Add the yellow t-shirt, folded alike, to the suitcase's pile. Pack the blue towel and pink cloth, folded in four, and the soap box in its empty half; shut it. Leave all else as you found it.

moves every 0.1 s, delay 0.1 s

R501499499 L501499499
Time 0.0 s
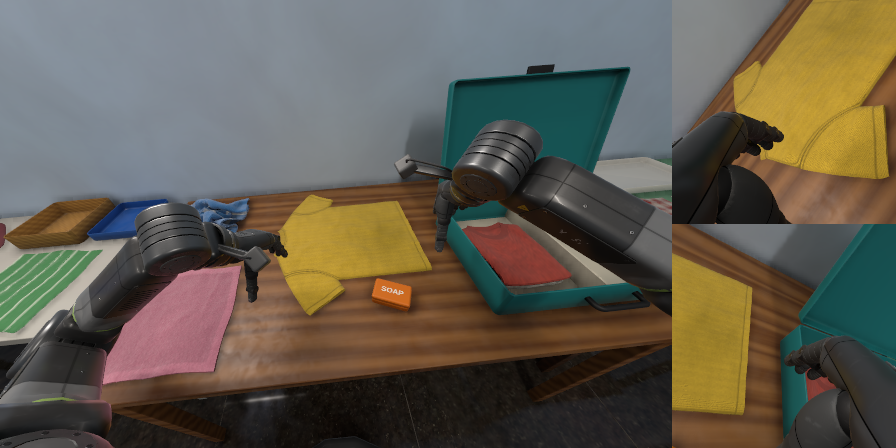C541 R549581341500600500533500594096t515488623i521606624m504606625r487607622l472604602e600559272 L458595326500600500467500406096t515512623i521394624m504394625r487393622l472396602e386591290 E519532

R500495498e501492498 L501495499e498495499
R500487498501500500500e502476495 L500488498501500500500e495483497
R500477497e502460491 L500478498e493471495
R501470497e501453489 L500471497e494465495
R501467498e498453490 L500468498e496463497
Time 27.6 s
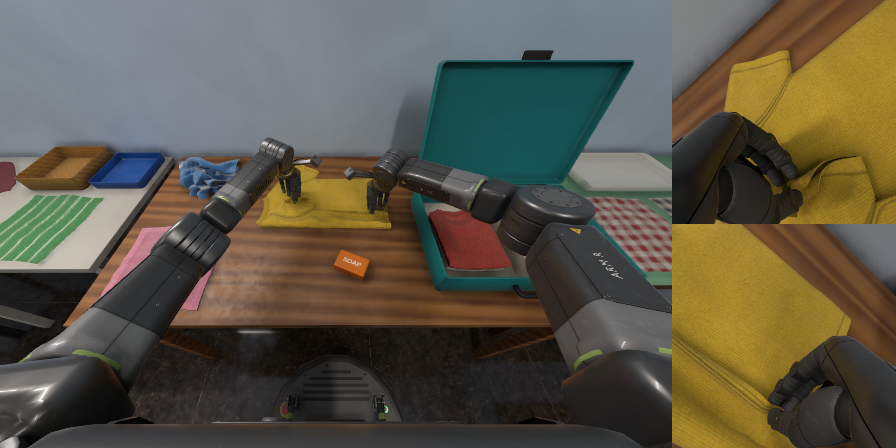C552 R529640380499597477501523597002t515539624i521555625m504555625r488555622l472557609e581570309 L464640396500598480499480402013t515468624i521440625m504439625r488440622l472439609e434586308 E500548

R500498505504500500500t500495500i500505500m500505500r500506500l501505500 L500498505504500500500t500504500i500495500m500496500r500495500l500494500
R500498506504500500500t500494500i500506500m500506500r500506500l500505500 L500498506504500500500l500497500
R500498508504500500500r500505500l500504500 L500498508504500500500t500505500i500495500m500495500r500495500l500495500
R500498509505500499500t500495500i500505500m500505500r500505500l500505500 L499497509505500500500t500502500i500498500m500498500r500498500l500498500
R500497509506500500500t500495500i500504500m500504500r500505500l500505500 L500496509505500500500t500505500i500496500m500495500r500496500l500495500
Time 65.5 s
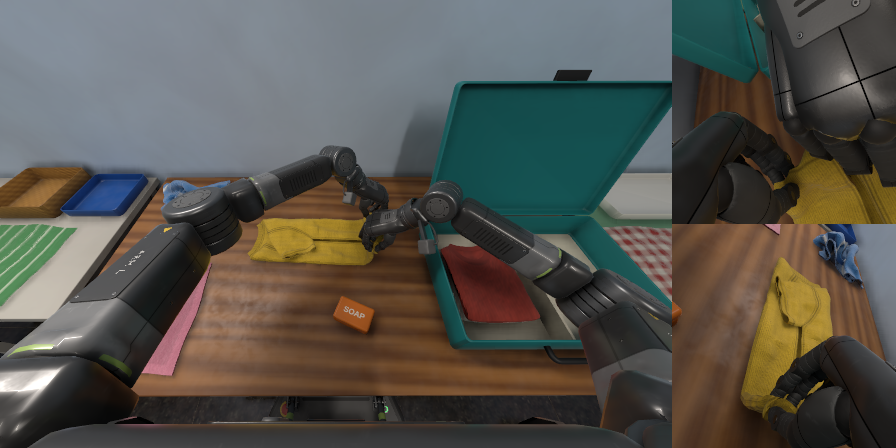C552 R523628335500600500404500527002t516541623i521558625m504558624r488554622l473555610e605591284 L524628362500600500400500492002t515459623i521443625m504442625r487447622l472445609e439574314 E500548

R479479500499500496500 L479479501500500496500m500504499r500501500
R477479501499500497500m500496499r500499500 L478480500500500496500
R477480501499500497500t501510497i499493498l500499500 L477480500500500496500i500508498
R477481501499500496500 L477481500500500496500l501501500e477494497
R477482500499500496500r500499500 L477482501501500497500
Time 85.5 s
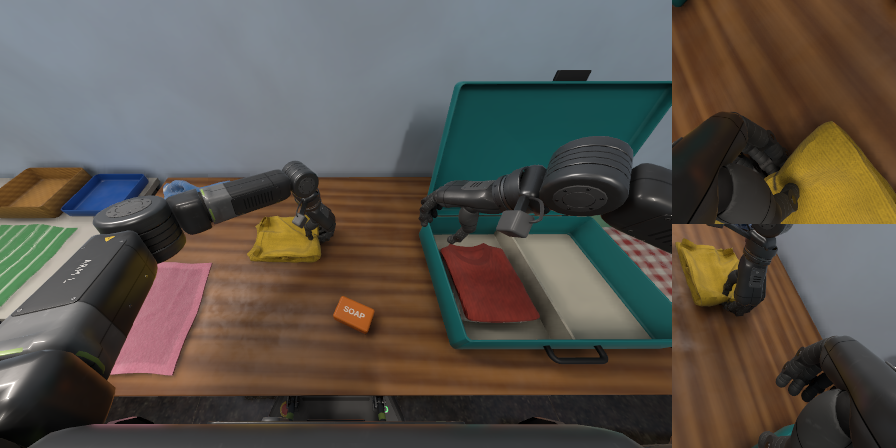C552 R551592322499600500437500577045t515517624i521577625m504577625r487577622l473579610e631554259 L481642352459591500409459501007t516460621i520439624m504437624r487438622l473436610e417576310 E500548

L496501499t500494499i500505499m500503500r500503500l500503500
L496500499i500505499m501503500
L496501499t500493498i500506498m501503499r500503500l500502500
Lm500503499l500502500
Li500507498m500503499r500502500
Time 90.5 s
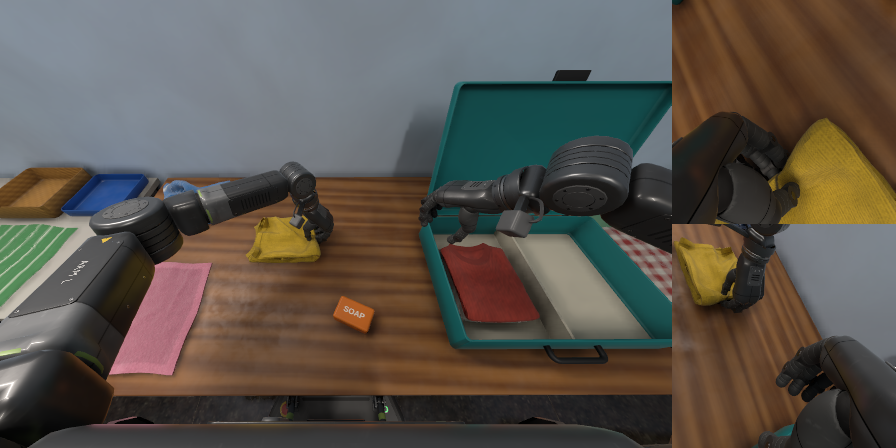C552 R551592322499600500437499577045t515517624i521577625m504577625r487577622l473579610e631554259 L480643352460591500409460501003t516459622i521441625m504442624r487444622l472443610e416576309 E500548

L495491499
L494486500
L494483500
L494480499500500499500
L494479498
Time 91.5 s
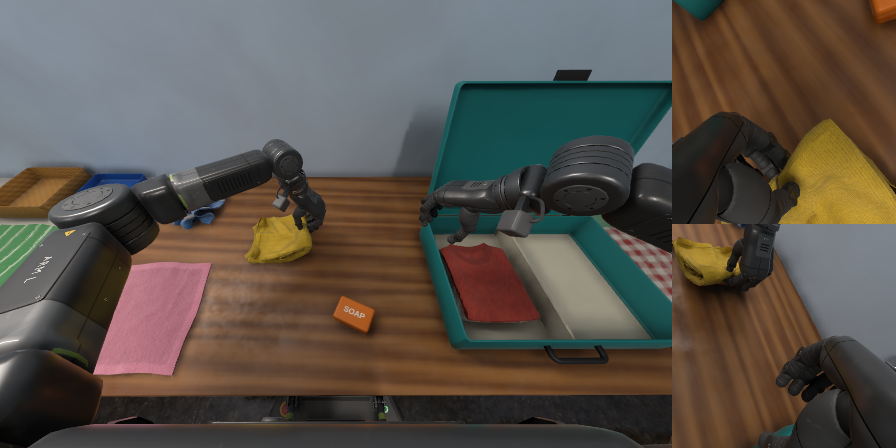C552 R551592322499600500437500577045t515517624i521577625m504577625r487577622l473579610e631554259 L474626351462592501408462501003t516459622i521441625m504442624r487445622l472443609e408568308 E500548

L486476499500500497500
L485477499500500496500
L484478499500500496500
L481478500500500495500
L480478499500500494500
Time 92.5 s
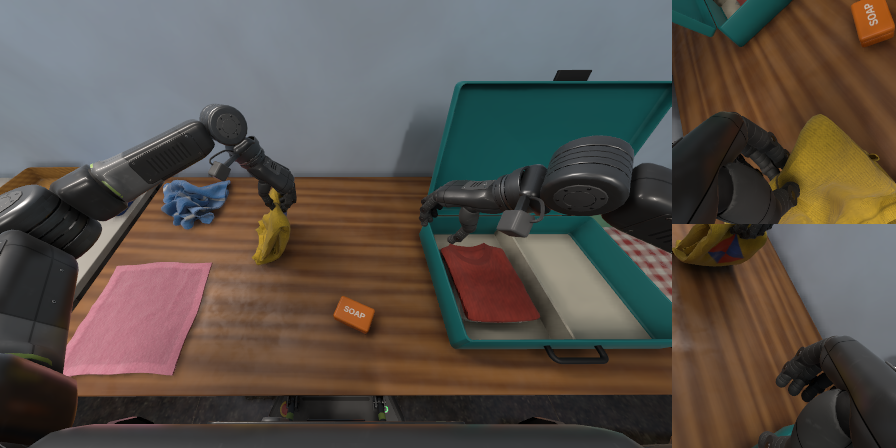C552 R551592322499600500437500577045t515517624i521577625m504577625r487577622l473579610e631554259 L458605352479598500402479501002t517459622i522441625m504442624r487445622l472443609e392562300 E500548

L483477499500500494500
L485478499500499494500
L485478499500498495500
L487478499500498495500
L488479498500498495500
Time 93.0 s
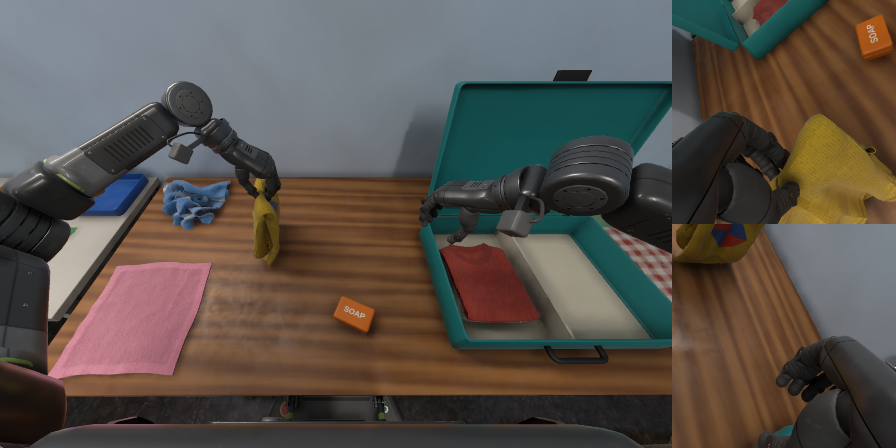C552 R551592322499600500437500577045t515517624i521577625m504577625r487577622l473579610e631554259 L452595352489599500401489499002t517459622i522441625m504442624r487445622l472443610e387559295 E500548

L488481498500498495500
L489482498500497496500
L490483499500497496500
L491484499500497496500
L492485499500498497500
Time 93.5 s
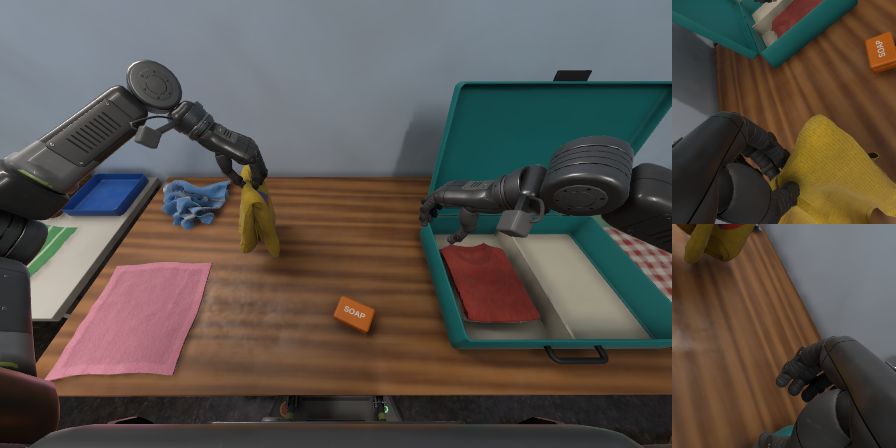C552 R551592322499600500437500577045t515517624i521577625m504577625r487577622l473579610e632554259 L447587352496600500400496495002t516458622i522441625m504442624r487445622l472443610e383558292 E500548

L494486498500498497500
L494488498
L495490498501499498500
L497493499
L499497499500499499500
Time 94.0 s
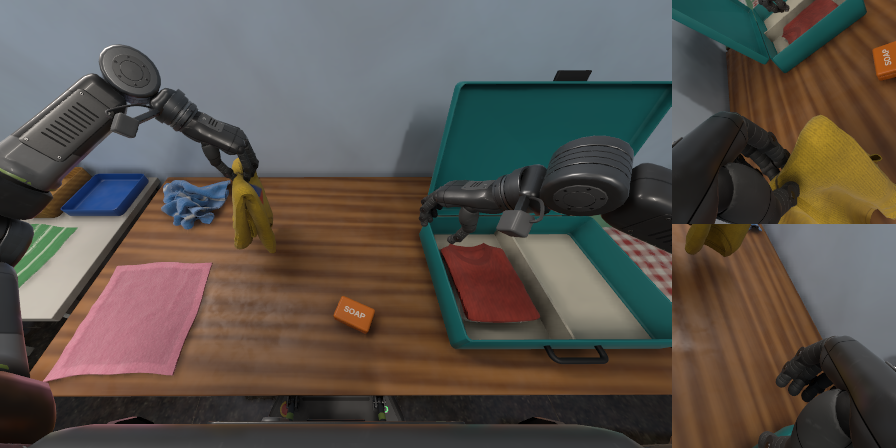C552 R551592322499600500437500577045t515517624i521577625m504577625r487577622l473579610e632554259 L444582351500600500400500493002t516458622i522441625m504442624r487445622l472443609e382556291 E500548

hold
L500499499
hold
hold
hold
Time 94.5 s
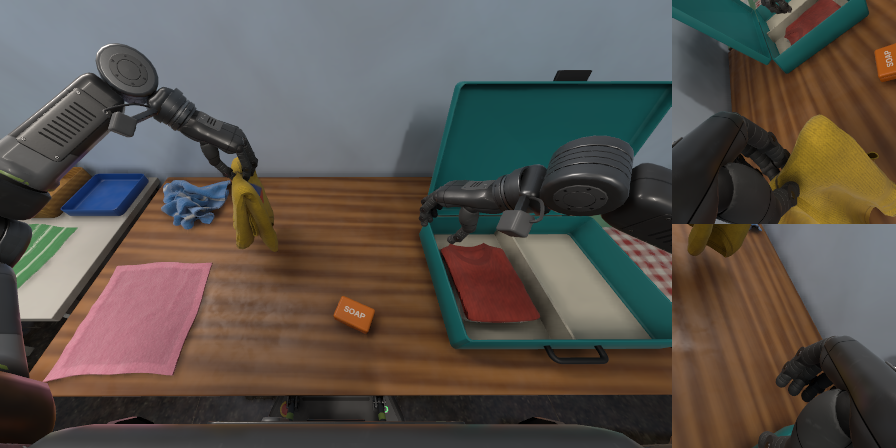C552 R551592322499600500437500577045t515517624i521577625m504577625r487577622l473579610e632554259 L444582351500600500400500492002t516458622i522441625m504442624r487445622l472443610e382557290 E500548

hold
hold
hold
hold
hold
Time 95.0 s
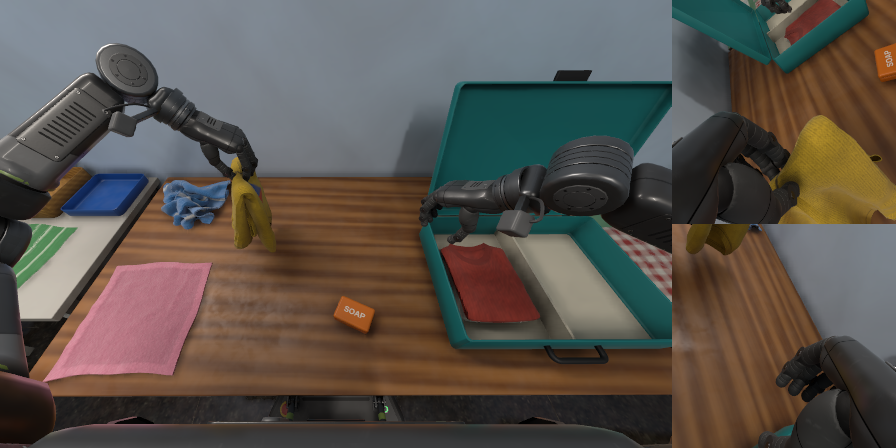C552 R551592322499600500437500577045t515517624i521577625m504577625r487577622l473579610e632554259 L444582351500600500400500492002t516458622i522441625m504442624r487445622l472443609e382557291 E500548

hold
hold
hold
hold
hold
hold
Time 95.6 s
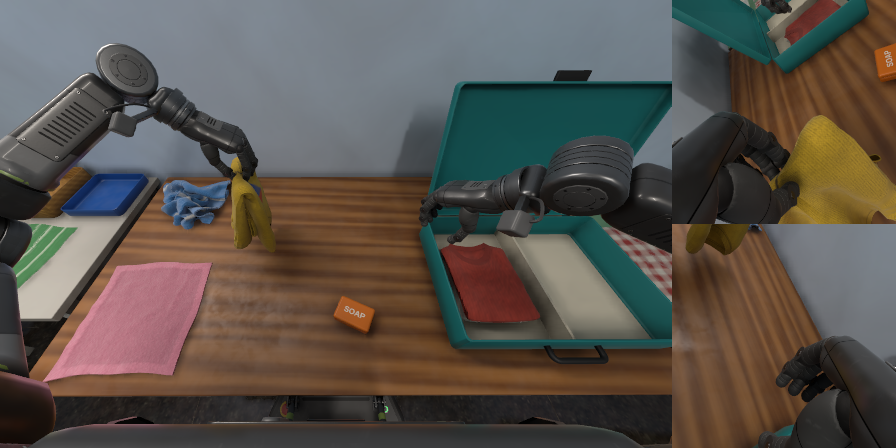C552 R551592322499600500437500577045t515517624i521577625m504577625r487577622l473579610e632554259 L444582351500600500400500492002t516458622i522441625m504442624r487445622l472443610e382557291 E500548

hold
hold
L501497500500498499500
L503495500501496499500
L504492500501494499500
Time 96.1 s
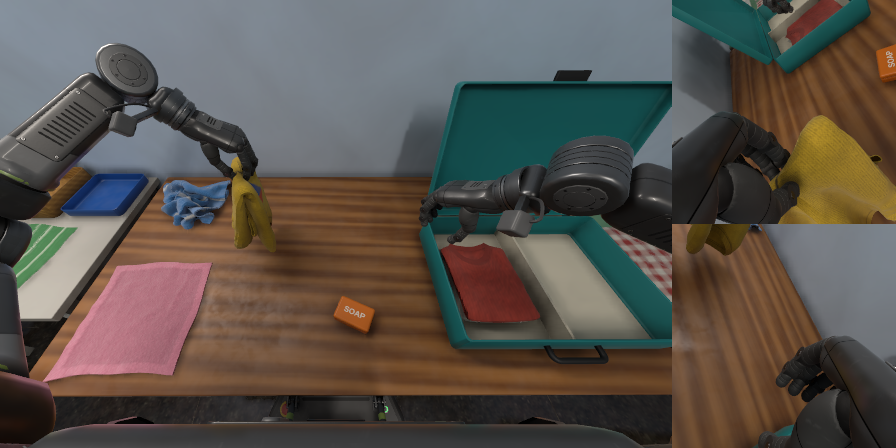C552 R551592322500600500437500577045t515517624i521577625m504577625r487577622l473579610e632554259 L445581352501600500401501489002t516458622i522441625m504442624r487445622l472443610e382556290 E500548

L505491500501493499500
L506490501500491498500e497494497
L507491501500491498500m500503499
L507490501501490498500
L508489501501490498500r500501500
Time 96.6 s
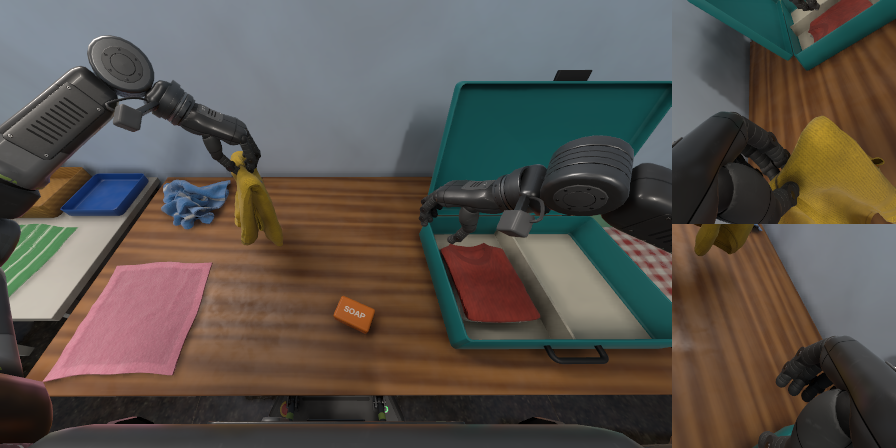C552 R551592322499600500437500577045t515517624i521577625m504577625r487577622l473579610e632554259 L448577352503600501403503474002t516458622i522441625m504442624r487445622l472443610e381554289 E500548

L509489500501489498500i499509497
L510488501501488498500
L510488501501487498500t501491497
L511488501501486497500
L512489501501486497500
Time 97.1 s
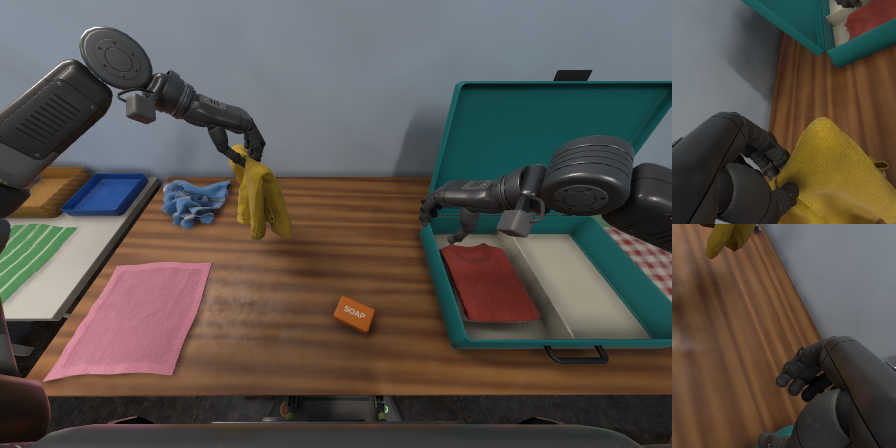C552 R551592322499600500437500577045t515517624i521577625m504577625r487577622l473579610e632554259 L453572353506600503410507457002t516458622i521441625m504442624r487445622l472443610e380552289 E500548

L513489501502486497500
L513489501502486498500
L514490501502485498500
L514491501501485498500
L515492502501485498500
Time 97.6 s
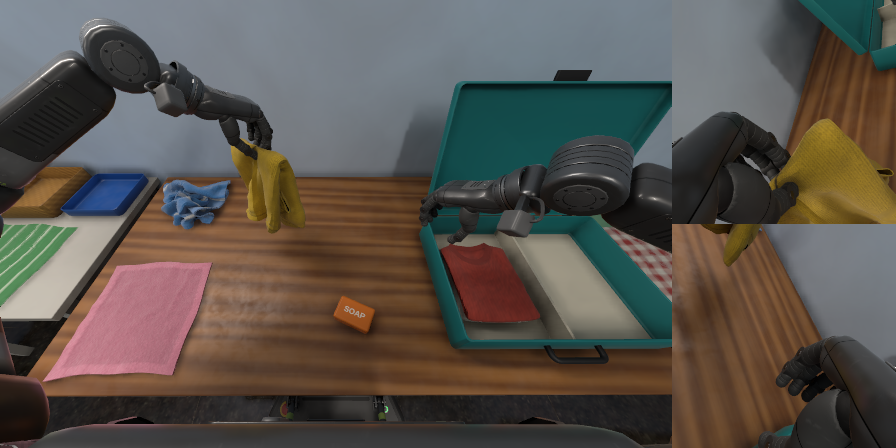C552 R551592322500600500437500577045t515517624i521577625m504577625r487577622l473579610e632554259 L459568354508599507424511436002t515458622i521441625m504442624r487445622l472443610e381550290 E500548

L516492502502485498500e505490505
L516493501502484498500
L516493501502484498500
L517494501502484498500
L517494501502485499500
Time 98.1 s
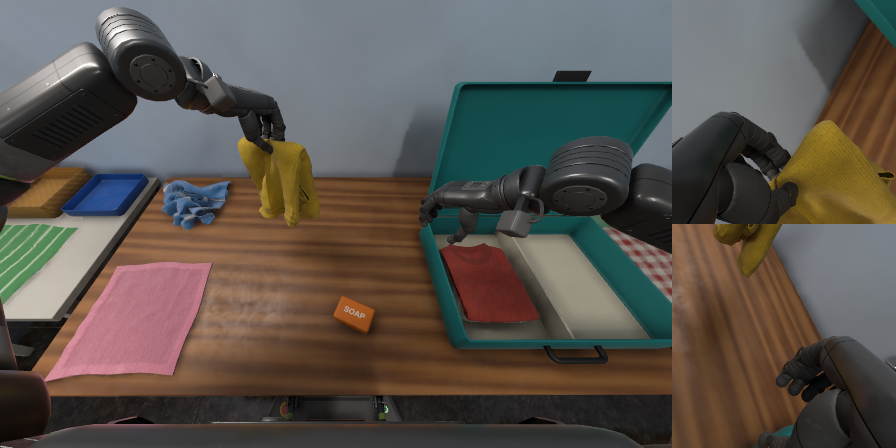C552 R551592322499600500437500577045t515517624i521577625m504577625r487577622l473579610e631554259 L468565356509599513445516418002t515458622i521441625m504442624r487445622l472443610e384546293 E500548

L517495501502485499500
L517495501502486499500
L517495501502486499500
L517495501502486499500
L516496501502486499500
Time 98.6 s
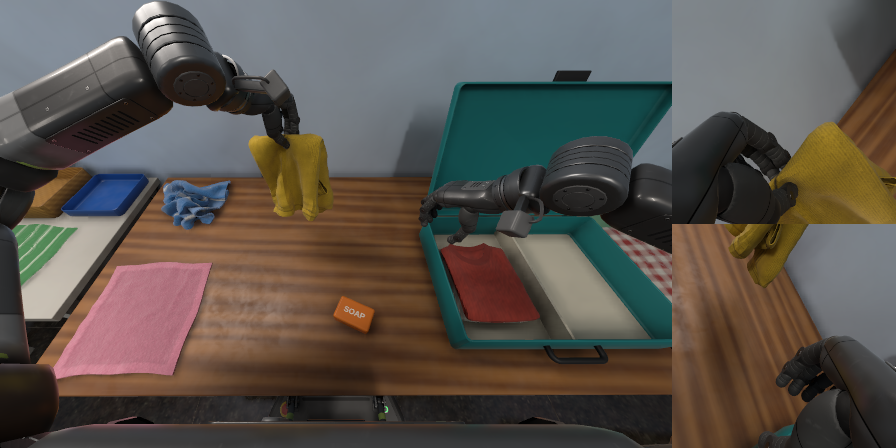C552 R551592322499600500437500577045t515517624i521577625m504577625r487577622l473579610e631554259 L476563357507598518466519408002t515458622i521441625m504442624r487445622l472443610e392543300 E500548

L515497501502487499500
L515497501502488500500
L514497500502489500500
L514497500502490500500
L513498500502490500500l500501500
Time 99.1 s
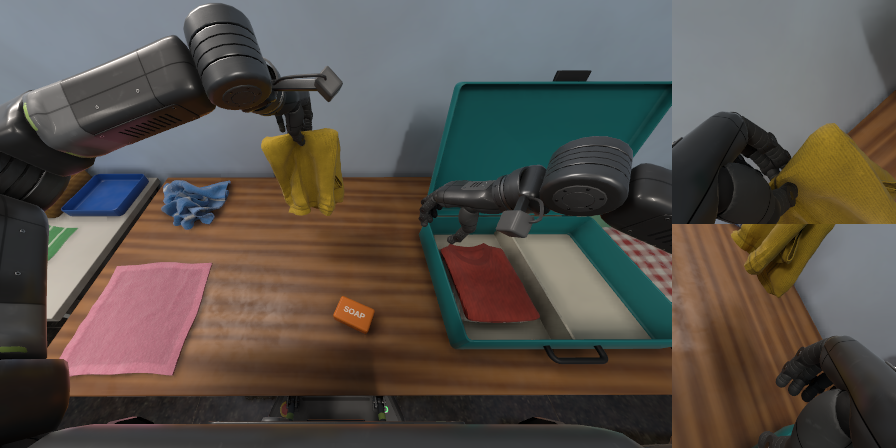C552 R551592322499600500437500577045t515517624i521577625m504577625r487577622l473579610e631554259 L483562358504598521483522404002t514458622i521441625m504442624r487445622l472443609e401540306 E500548

L512498500502491500500e520491509
Re500498500 L510498500502492500500
L509498500501493500500
L508498500501493500500
L507499500501494500500
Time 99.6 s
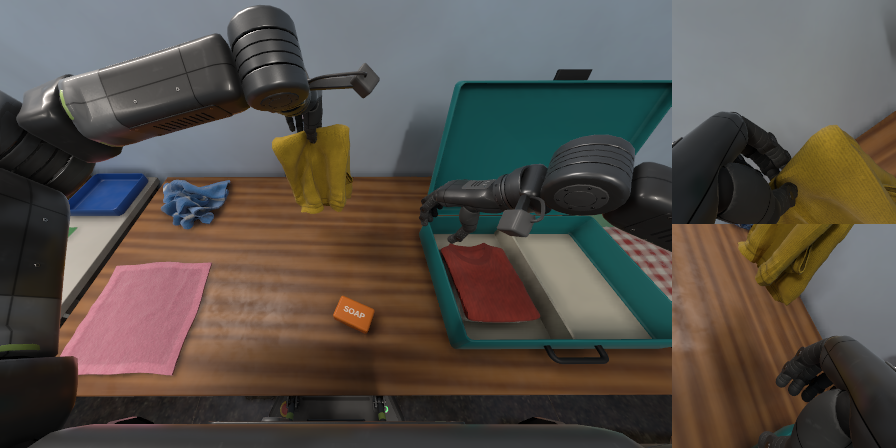C552 R551592322499600500437500577045t515517624i521577625m504577625r487577622l473579610e631553259 L489562358500597524497524403002t514458622i521441625m504442624r487445622l472444609e410536309 E500548

L504499499
hold
hold
hold
hold
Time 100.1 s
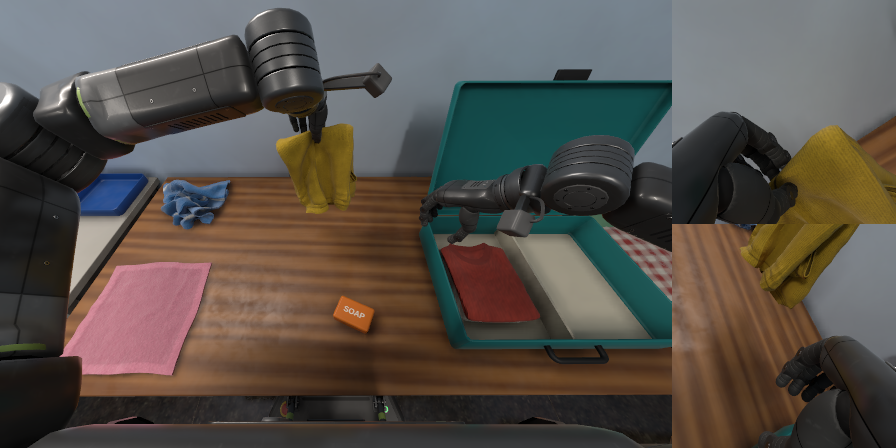C552 R551592322499600500437500577045t515517624i521577625m504577625r487577622l473579610e631553259 L489562358500597524499524403002t514458622i521441625m504442624r487445622l472444609e412536310 E500548

hold
L498500499
hold
hold
hold
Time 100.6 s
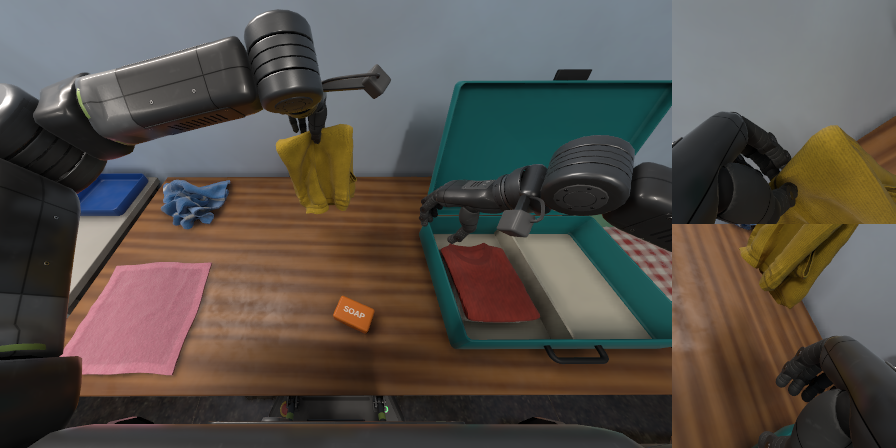C552 R551592322499600500437500577045t515517624i521577625m504577625r487577622l473579610e631553259 L489562358500597524499524403002t514458622i521441625m504442624r487445622l472444609e411536310 E500548

hold
hold
hold
hold
B498496500
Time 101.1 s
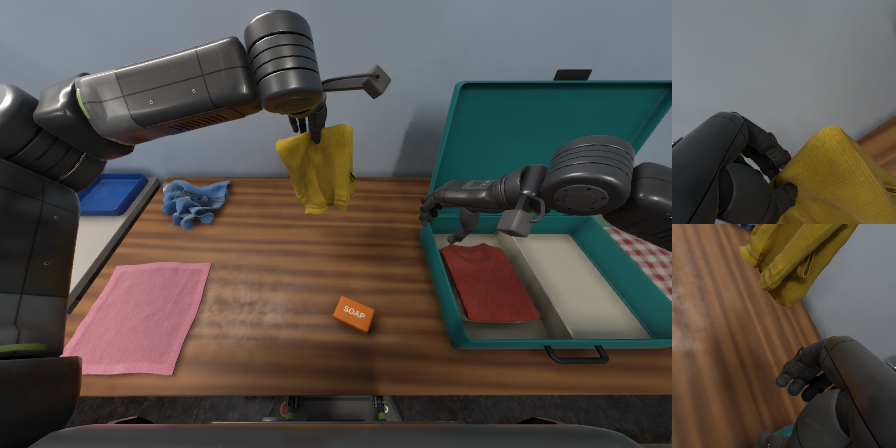C552 R551592322499600500437500577045t515517624i521577625m504577625r487577622l473579610e631553259 L489562358500597524499524403002t514458622i521441625m504442624r487445622l472444609e411536310 E500548

B496489500
B492481500
R503499498500500500500 B489473500
B485465501
B483458501
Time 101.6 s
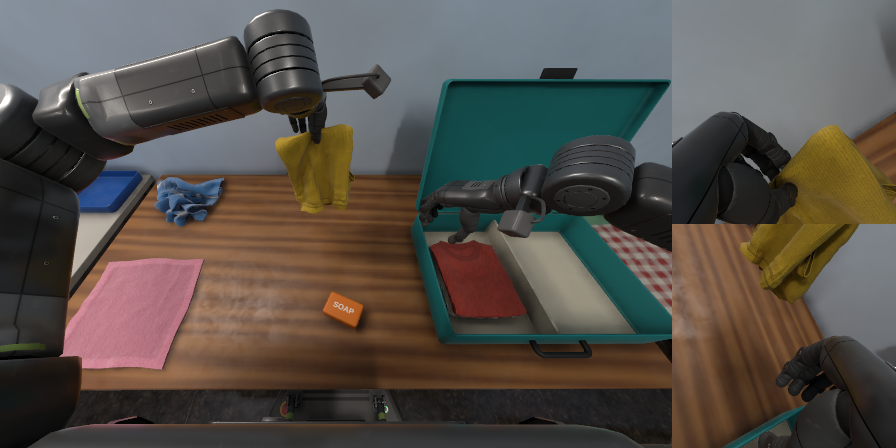C552 R552592321500600500437500577045t515517624i521577625m504577625r487577622l473579610e630553259 L490562358500597524499524403002t514458622i521441625m504442624r487445622l472444609e410536310 E500548

B481452501
B479448501
B477444501
B475440501
L500498498 B474437501
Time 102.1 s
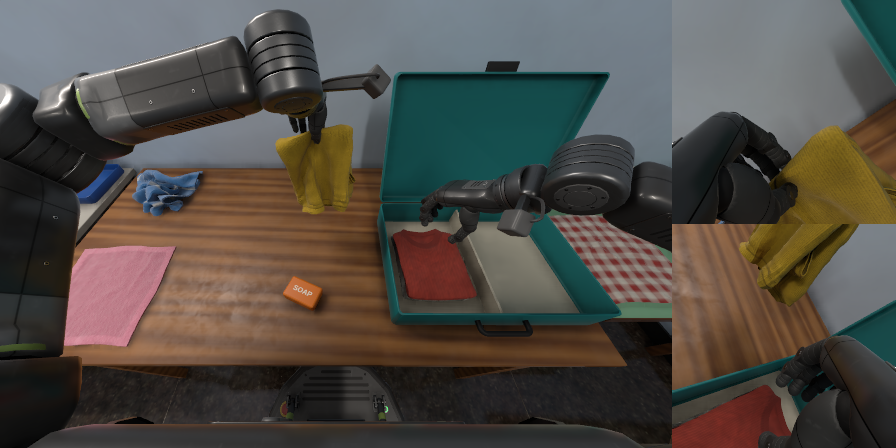C552 R552592322500600500437500577045t515517624i521577625m504577625r487577622l473579610e632553259 L489562358500597524499524403002t514458622i521441625m504442624r487445622l472444609e412536309 E500548

B474437501
B473435500
B474436500
B475439501
B476442501
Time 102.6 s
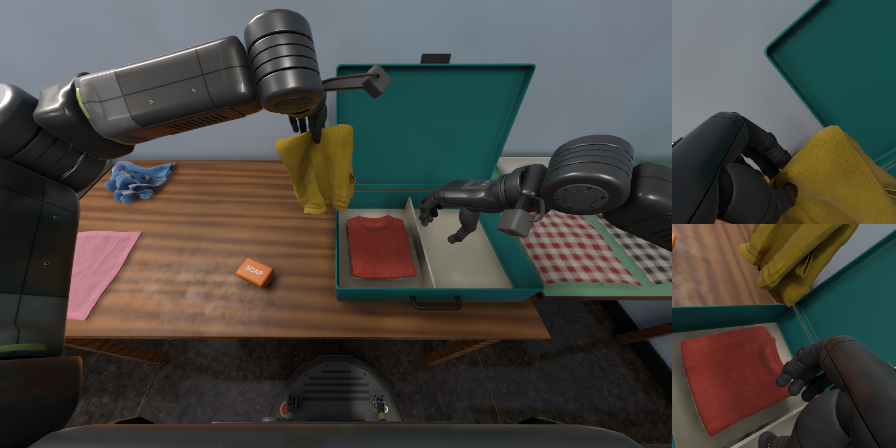C552 R551592322499600500437500577045t515517624i521577625m504577625r487577622l473579610e631553259 L489562358500597524499524403002t514458622i521441625m504442624r487445622l472444609e411536310 E500548

B477445501
B479449501
B481454501
B484461501
B487468500
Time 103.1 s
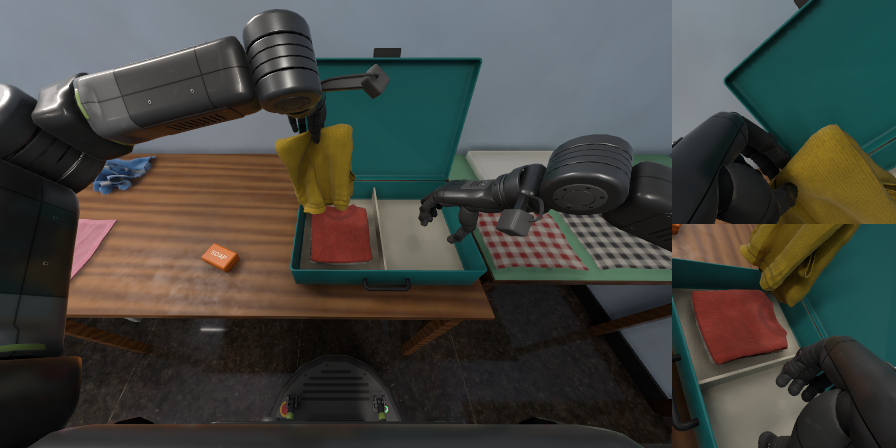C552 R551592322499600500437500577045t515517624i521577625m504577625r487577622l473579610e628553261 L489562358500597525499525403002t514458622i521441625m504442624r487445622l472444609e408536311 E500548

B490475500
B493483500
B496491500
hold
hold
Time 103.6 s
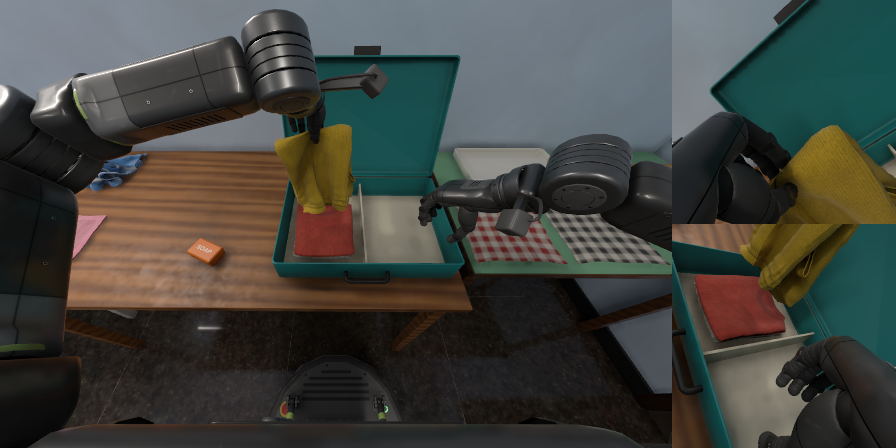C552 R551592322500600500437500577045t515517624i521577625m504577625r487577622l473579610e630553260 L489562358500597525499524403002t514458622i521441625m504442624r487445622l472444609e410536310 E500548

hold
hold
hold
hold
hold
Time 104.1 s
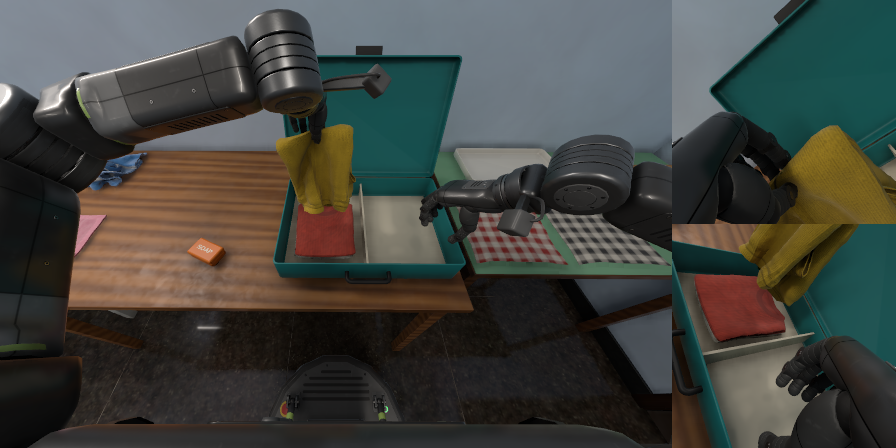C552 R551592322500600500437500577045t515517624i521577625m504577625r487577622l473579610e631553259 L489562358500597524499524403002t514458622i521441625m504442624r487445622l472444609e411536310 E500548

hold
hold
hold
hold
hold
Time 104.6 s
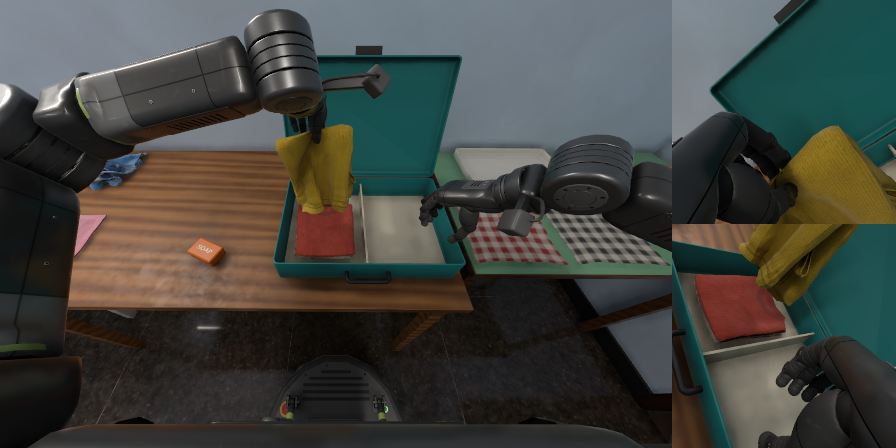C552 R551592322500600500437500577045t515517624i521577625m504577625r487577622l473579610e631553259 L489562358500597524499524403002t514458622i521441625m504442624r487445622l472444609e412536310 E500548

hold
hold
hold
hold
hold
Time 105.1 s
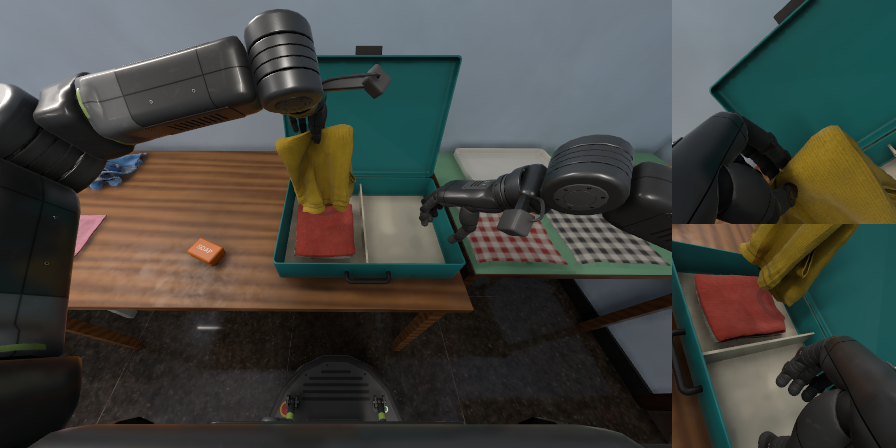C552 R551592322500600500437500577045t515517624i521577625m504577625r487577622l473579610e631553259 L489562358500597524499524403002t514458622i521441625m504442624r487445622l472444609e412536310 E500548

hold
hold
hold
hold
hold
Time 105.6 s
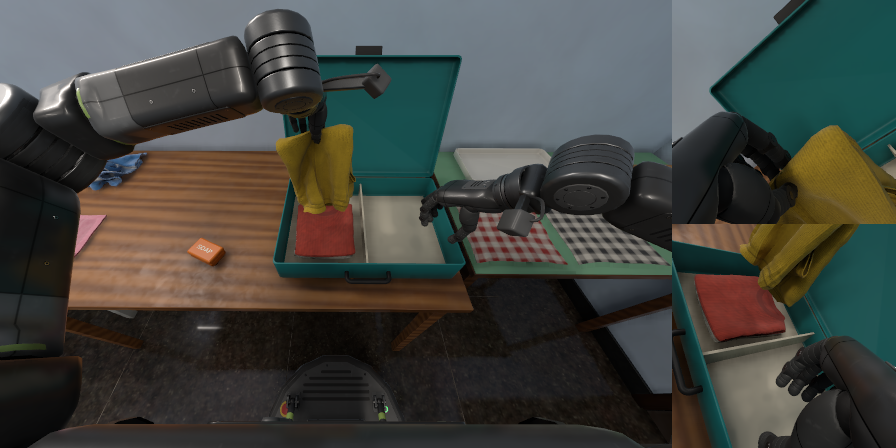C552 R551592322500600500437500577045t515517624i521577625m504577625r487577622l473579610e631553259 L489562358500597524499524403002t514458622i521441625m504442624r487445622l472444609e412536310 E500548

hold
hold
hold
hold
hold
hold
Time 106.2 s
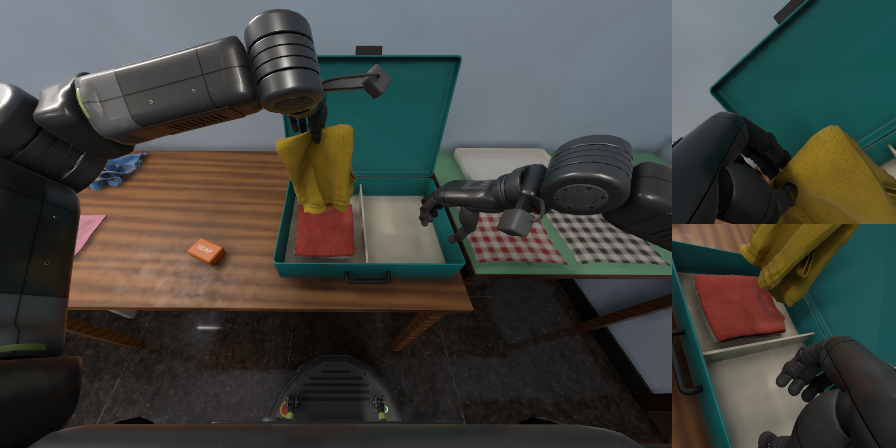C552 R551592322500600500437500577045t515517624i521577625m504577625r487577622l473579610e631553259 L489562358500597524499524403002t514458622i521441625m504442624r487445622l472444609e412536310 E500548

hold
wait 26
L499500502
L499502505500501500500
L500505508
L500506510
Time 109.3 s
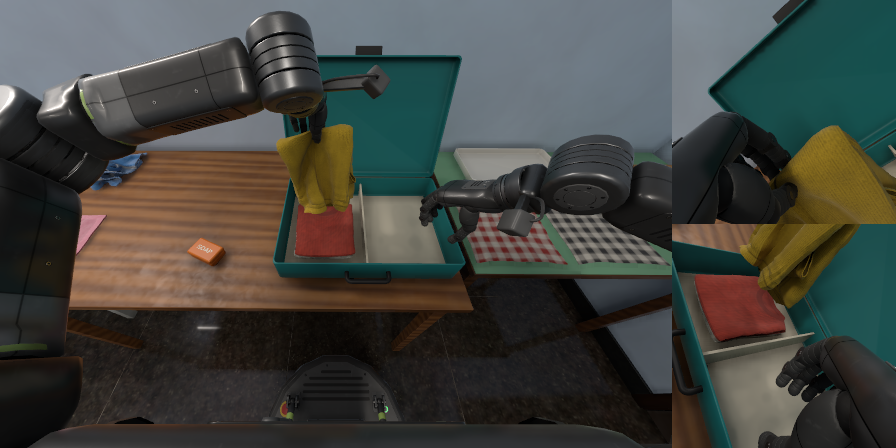C552 R551592322500600500437500577045t515517624i521577625m504577625r487577622l473579610e631553259 L490563361500597524498524403002t514458622i521441625m504442624r487445622l472444609e412537310 E500548

L500507511500501499500
L499507512500502499500
L499509514
L499510515501502500500
L500511516501502500500
